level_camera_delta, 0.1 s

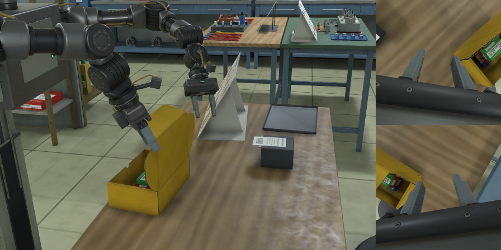R -106 449 1001, 40 91 10, 40 -7 -91, 51. L 44 527 1405, 14 81 -57, -96 -4 -29, 48. Base. Camera 726, -1 37 93, 100 3 0

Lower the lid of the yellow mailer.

R499519466508518494500 L509507502505482500500 B500500500
